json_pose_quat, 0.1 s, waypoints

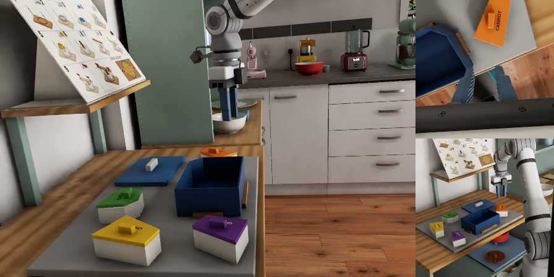R 524 -358 171, 0 0 -100, -45 -89 0, 30. Camera 536 536 366, 5 -96 -27, -100 -3 -8
{"arm": {"position": [0.524, -0.358, 0.171], "rotation": [0.000, -0.973, 0.230, 0.001], "gripper": 0.030}}

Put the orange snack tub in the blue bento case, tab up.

{"arm": {"position": [0.566, -0.397, 0.122], "rotation": [0.000, -0.965, 0.264, -0.004]}}
